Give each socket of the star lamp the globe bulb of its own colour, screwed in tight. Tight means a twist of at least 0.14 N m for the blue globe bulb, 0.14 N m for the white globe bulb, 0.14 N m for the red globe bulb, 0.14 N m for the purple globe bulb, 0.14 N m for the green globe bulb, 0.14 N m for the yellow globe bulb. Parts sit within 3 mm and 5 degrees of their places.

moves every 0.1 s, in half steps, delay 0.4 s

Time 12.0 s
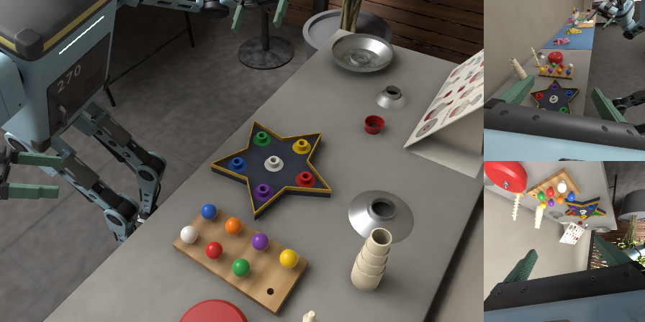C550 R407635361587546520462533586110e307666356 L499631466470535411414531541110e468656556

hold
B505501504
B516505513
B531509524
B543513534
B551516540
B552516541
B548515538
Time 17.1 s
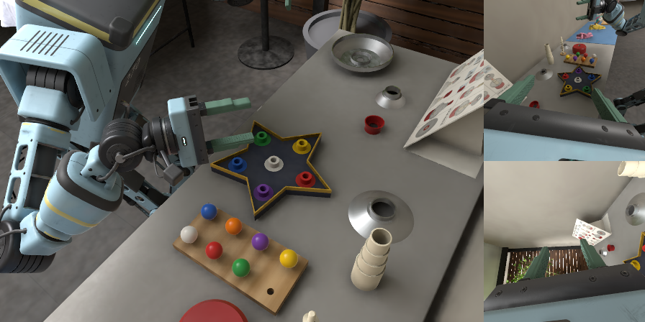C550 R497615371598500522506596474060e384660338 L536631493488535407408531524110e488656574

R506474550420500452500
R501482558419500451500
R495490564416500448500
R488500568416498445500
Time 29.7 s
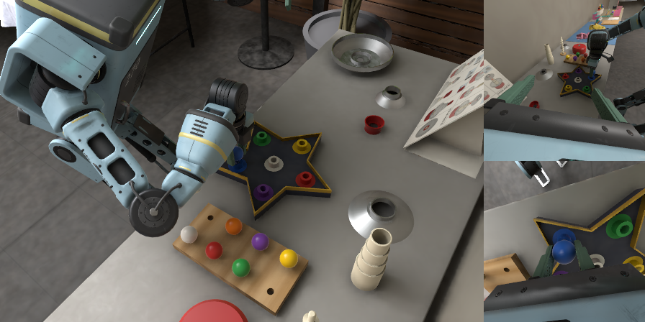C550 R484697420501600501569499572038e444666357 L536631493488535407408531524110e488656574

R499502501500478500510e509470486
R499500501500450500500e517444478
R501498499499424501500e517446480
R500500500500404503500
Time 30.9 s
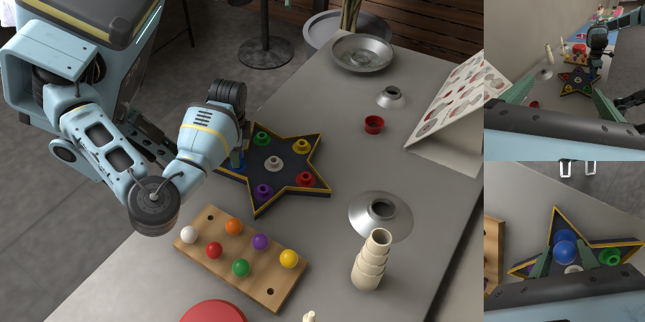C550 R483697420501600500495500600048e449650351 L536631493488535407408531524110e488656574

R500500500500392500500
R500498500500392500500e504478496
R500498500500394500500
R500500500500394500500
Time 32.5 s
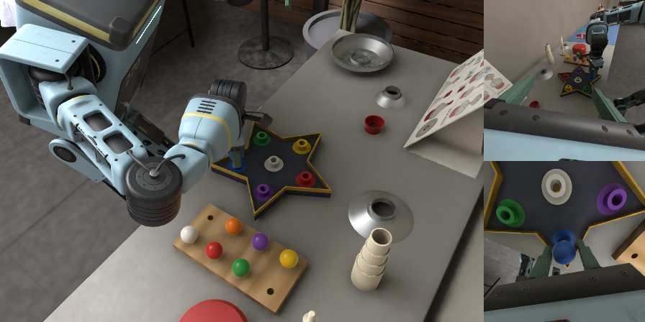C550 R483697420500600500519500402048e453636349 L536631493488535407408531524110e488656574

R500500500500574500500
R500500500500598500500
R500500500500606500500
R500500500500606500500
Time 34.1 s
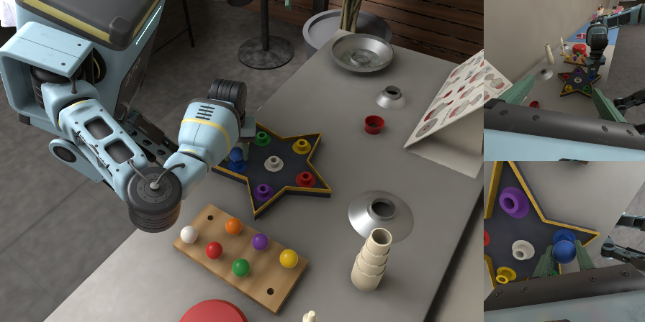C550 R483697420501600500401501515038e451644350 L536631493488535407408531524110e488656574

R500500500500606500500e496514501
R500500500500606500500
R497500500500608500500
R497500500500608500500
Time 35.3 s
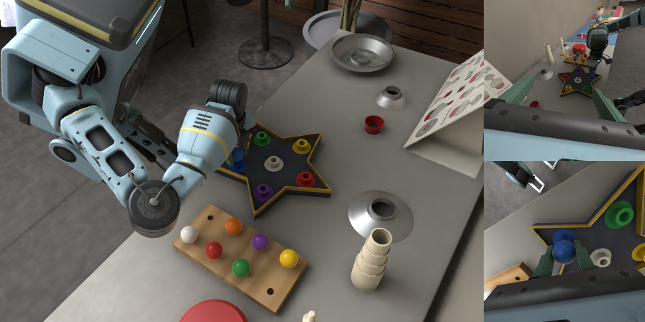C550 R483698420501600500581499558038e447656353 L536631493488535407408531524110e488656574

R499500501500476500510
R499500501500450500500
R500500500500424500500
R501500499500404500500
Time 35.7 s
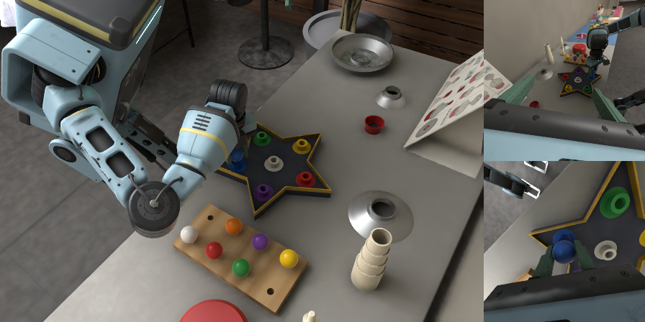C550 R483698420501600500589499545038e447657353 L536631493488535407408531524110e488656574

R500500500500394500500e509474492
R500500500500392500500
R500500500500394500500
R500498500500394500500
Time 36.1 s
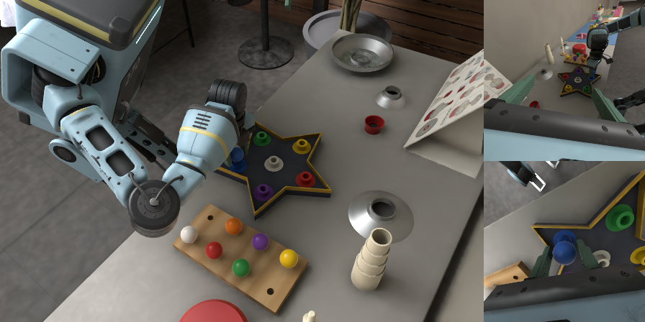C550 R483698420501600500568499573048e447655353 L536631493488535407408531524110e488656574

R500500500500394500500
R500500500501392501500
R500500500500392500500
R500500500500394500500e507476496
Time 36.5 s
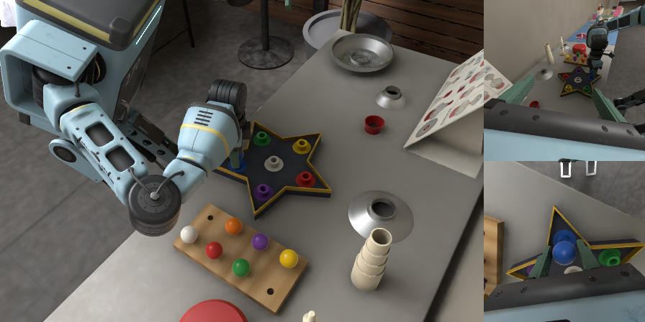C550 R483698420501600500494500600048e449650351 L536631493488535407408531524110e488656574

R500500500500394500500
R501498499500392500500
R500500500501392501500
R500500500500394500500
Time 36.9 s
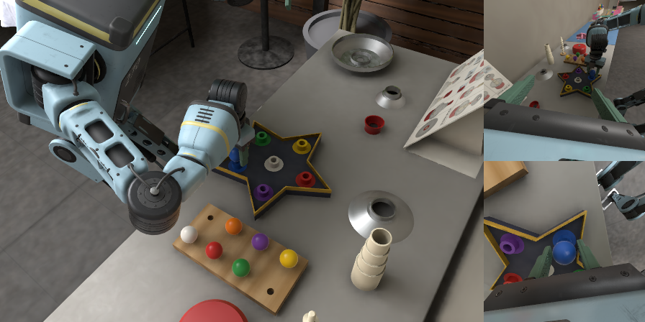C550 R483698420501600500423501564048e450647351 L536631493488535407408531524110e488656574

R500500500500394500500
R500500500500392500500
R500500500500394500500e504480499
R500500500500394500500
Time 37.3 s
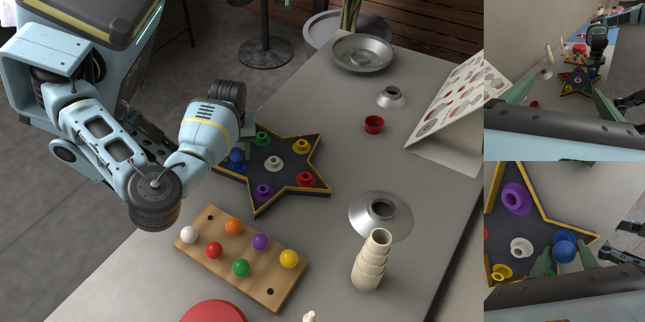C550 R483698420501600500401501487048e451642350 L536631493488535407408531524110e488656574

R501498499500394500500
R500500500499392501500
R500500500500392500500
R500500500500396500500
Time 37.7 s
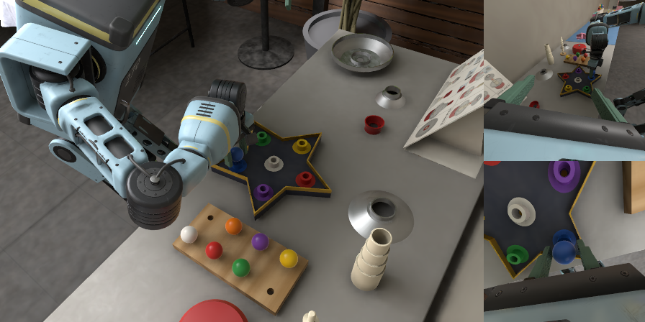C550 R483698420501600500441501419048e452639350 L536631493488535407408531524110e488656574

R500500500500416500500e504482499
R500500500500444500485
R500500500500490500500
R500500500500536500500
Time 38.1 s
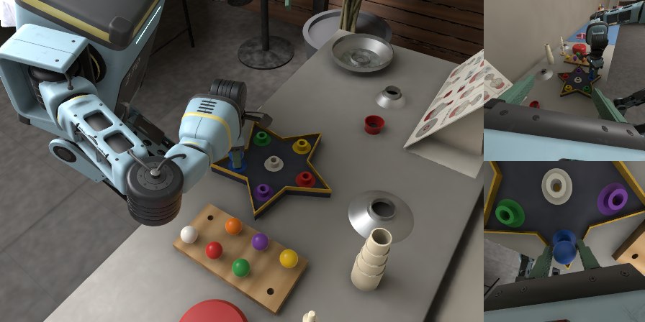C550 R483698420501600500519500402048e453636349 L536631493488535407408531524110e488656574

R500500500500574500500
R500500500500598500500
R500500500500606500500
R500500500500606500500
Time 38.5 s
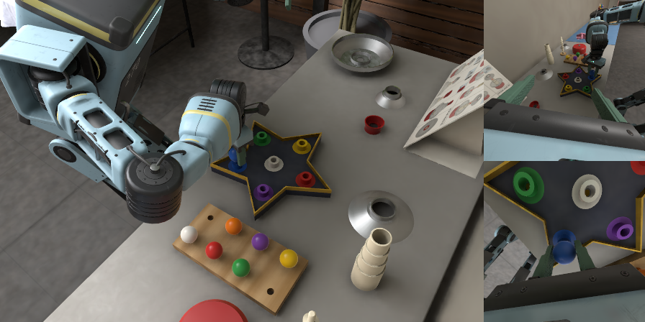C550 R483698420501600500556500417038e453634349 L536631493488535407408531524110e488656574

R500500500500606500500e497510500
R500500500500608500500
R500500500500608500500
R500500500500606500500
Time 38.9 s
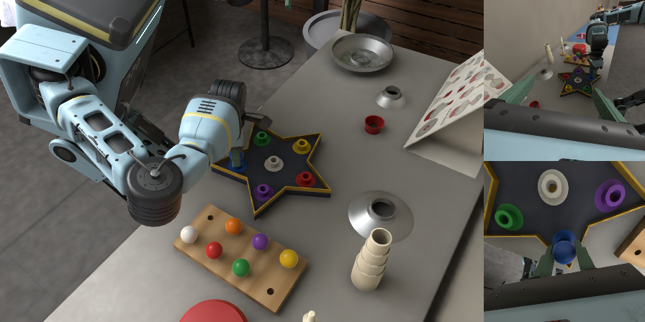C550 R483698420501600500492500400038e452637350 L536631493488535407408531524110e488656574

R500500500500606500500
R500500500500608500500e497510500
R500500500500608500500
R500500500500606500500
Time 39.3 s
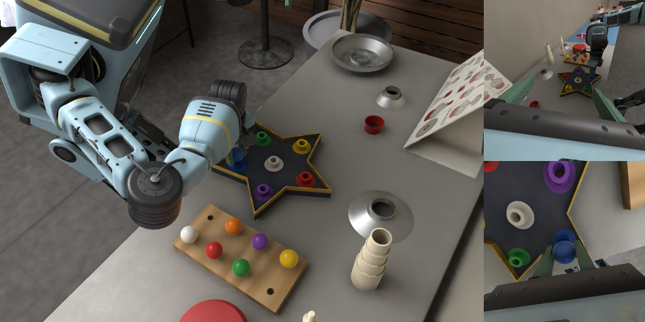C550 R483698420501600500422500438038e452640350 L536631493488535407408531524110e488656574

R500500500500608500500
R500500500500608500500
R500500500499606499500
R500500500499606499500e497512503
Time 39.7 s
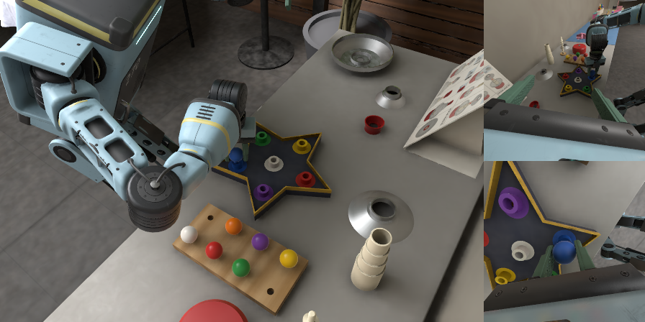C550 R483698420500600500401500514038e451643350 L536631493488535407408531524110e488656574

R500500500500608500500
R500500500500608500500
R500500500500606500500
R500500500500606500500
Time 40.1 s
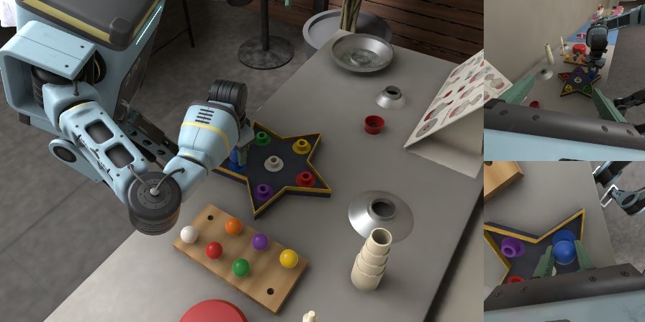C550 R483698420500600500443500582038e449648351 L536631493488535407408531524110e488656574

R500500500500606500500
R500502500499604501500e497514506
R500502500499586501500
R500500500500560500500
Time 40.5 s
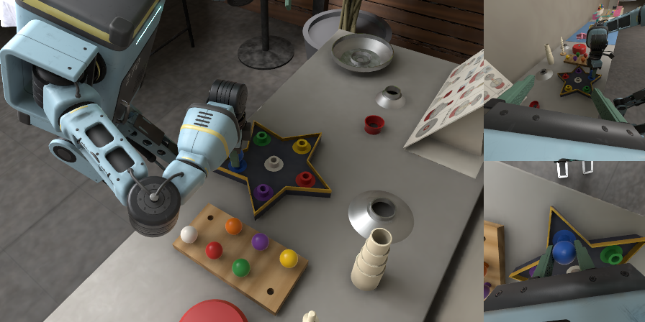C550 R483698420501600501521499598038e448652351 L536631493488535407408531524110e488656574

R500500500500532500500
hold
hold
R500500500500478500510
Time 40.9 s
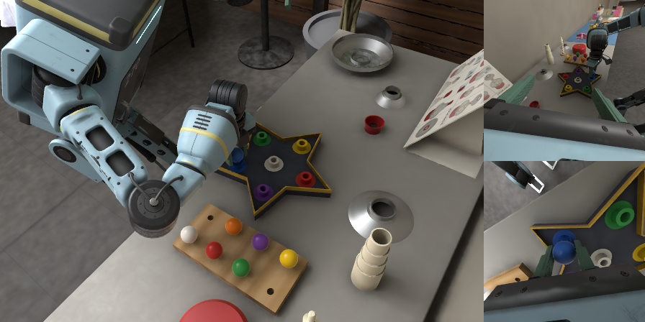C550 R483698420501600500582499558038e447655353 L536631493488535407408531524110e488656574

R500500500500450500500
R500500500500424500500
R499500499500404500500
R499500499500396500500
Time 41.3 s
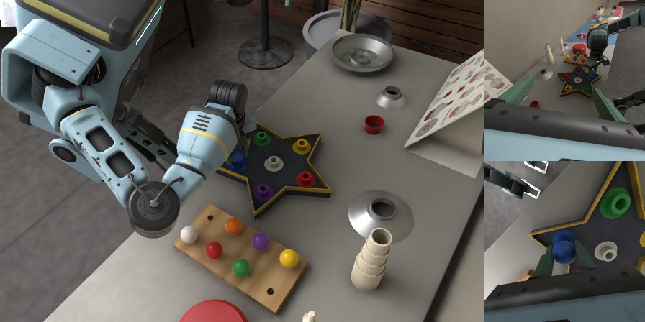C550 R483698420501600500589499546038e447656353 L536631493488535407408531524110e488656574

R500500500500394500500
R501500501500394500500e510476496
R501500501500392500500
R500500500500392500500
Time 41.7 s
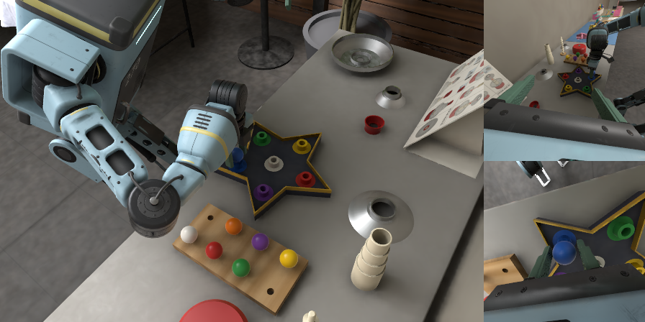C550 R483698420501600500553499585048e448654352 L536631493488535407408531524110e488656574

R499500499500394500500
R500500500500394500500
R500500500500394500500
R500500500500392500500e506478497
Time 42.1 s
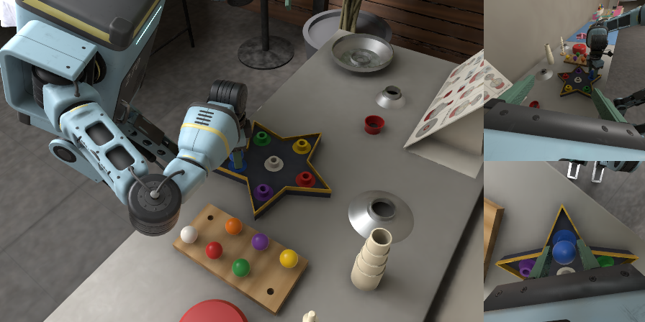C550 R483698420501600500474500597048e449649351 L536631493488535407408531524110e488656574

R500500500500394500500
R500498500501394501500
R500500500501392501500
R500500500500392500500
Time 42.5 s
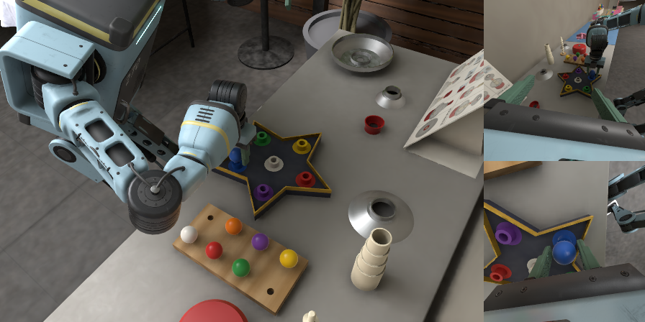C550 R483698420501600500412501547048e450646350 L536631493488535407408531524110e488656574

R500500500500394500500e506478497
R500500500500394500500
R500500500500394500500
R500500500500392500500
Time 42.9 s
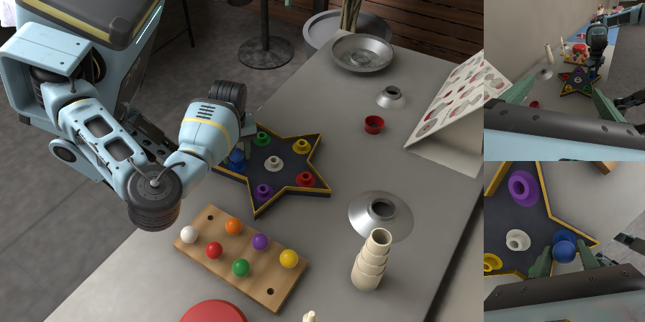C550 R483698420500600500405501468048e451642350 L536631493488535407408531524110e488656574

R500498500500392500500
R500500500500394500500
R500500500500396500500
R500500500500416500500
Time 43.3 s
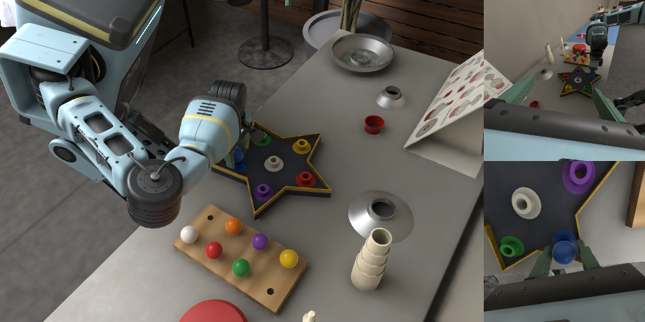C550 R483698420501600500458500409048e452638350 L536631493488535407408531524110e488656574

R500500500500444500485e504486501
R500500500500490500500
R500500500500536500500
R500500500500574500500
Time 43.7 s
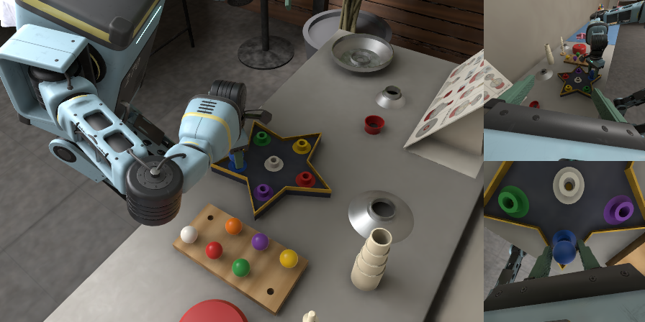C550 R483698420501600500537500407048e453636349 L536631493488535407408531524110e488656574

R500500500500596500500
R500500500500606500500
R500500500500608500500e497510500
R500500500500608500500
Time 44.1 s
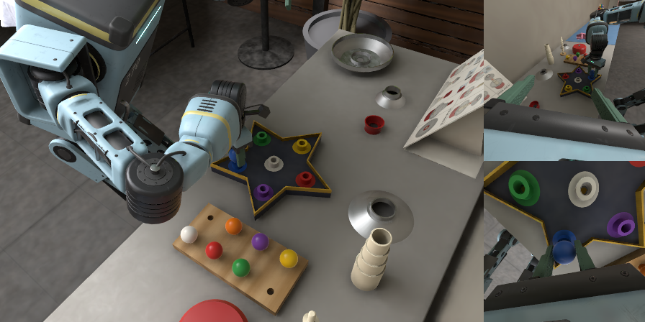C550 R483698420501600500547500412038e453634349 L536631493488535407408531524110e488656574

R500500500500606500500
R500500500500606500500
R500500500500608500500
R500500500500608500500e497512500
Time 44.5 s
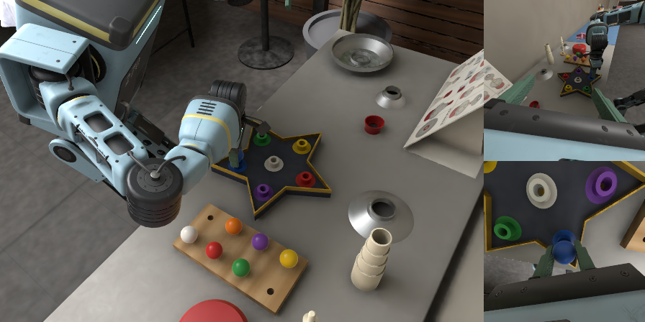C550 R483698420501600500472500404038e452638350 L536631493488535407408531524110e488656574

R500500500500606500500
R500500500500606500500
R500500500500608500500
R500500500500606500500
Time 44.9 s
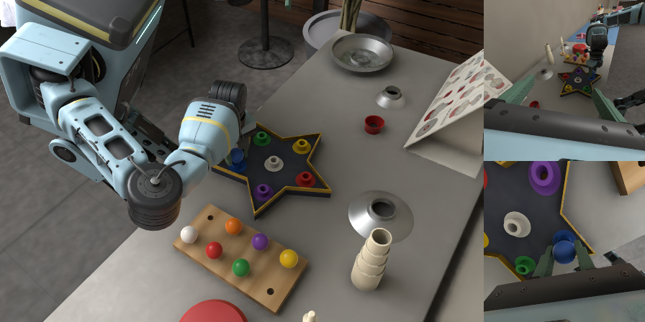C550 R483698420501600500416501446038e451641350 L536631493488535407408531524110e488656574

R500500500500606500500e496512501
R500500500500608500500
R500500500500608500500
R500500500500606500500
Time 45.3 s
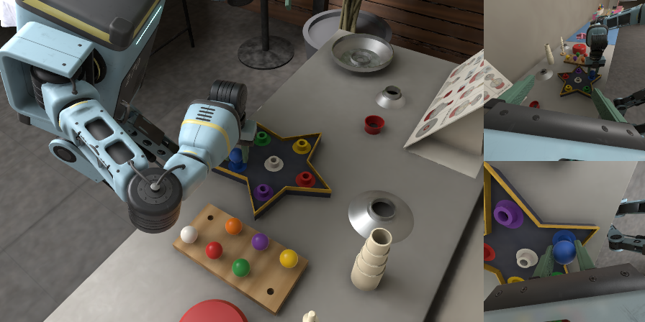C550 R483699420501600500406500534038e450645350 L536631493488535407408531524110e488656574

R500500500500606500500
R500500500500608500500
R500500500500608500500e496514504
R500500500500606500500
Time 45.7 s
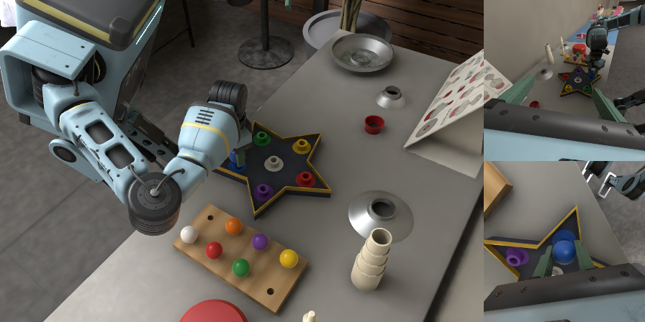C550 R483699420501600500461500592038e449649351 L536631493488535407408531524110e488656574

R499500501500604500500
R499500501500586500500
R500500500500564500500
R501502499499536501500
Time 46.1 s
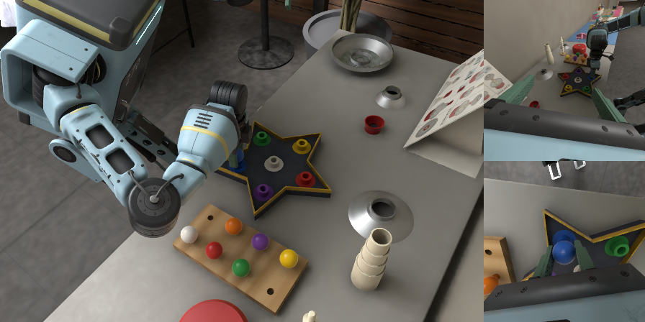C550 R483699420501600500540499592038e448653352 L536631493488535407408531524110e488656574

hold
R500502500500504500500
hold
R500500500500502500522
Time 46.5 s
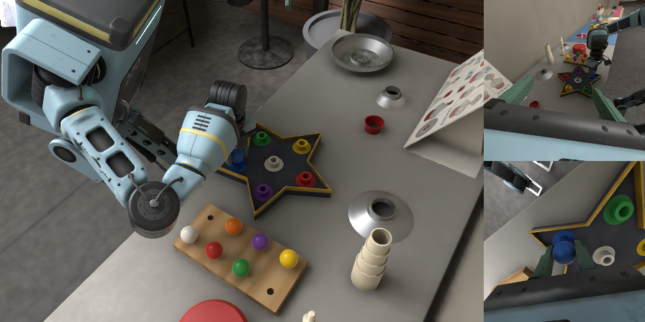C550 R483699420501600501586499551039e447657353 L536631493488535407408531524110e488656574

hold
hold
hold
hold
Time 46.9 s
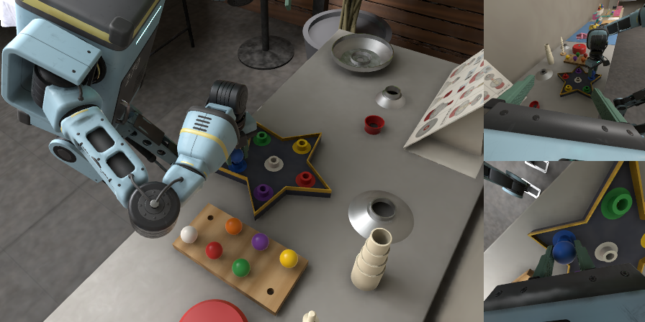C550 R483699420500600500589500546038e447657353 L536631493488535407408531524110e488656574

R500498500500496500500
R500494500501490499500
R500486500503474497500
R501478501506454492500
R506468506516436479500
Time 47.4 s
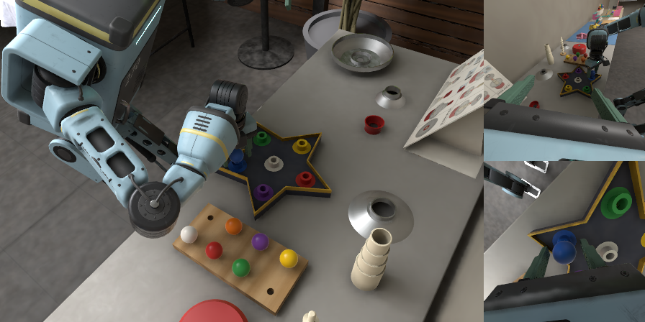C550 R483699420500600500589500545060e447657353 L536631493488535407408531524110e488656574

R508462509525426465500e451472450
R510452507530424448500
R513444504532424435500
R514448489525430431500
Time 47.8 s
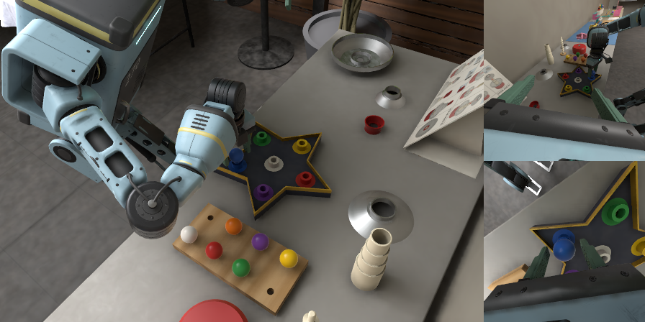C550 R484696420503600503578496563060e446655352 L536631493488535407408531524110e488656574

R517452472518438430500
R518464461507446438500e396446459
R515480455495452446500e424446473
R515488452487456452500
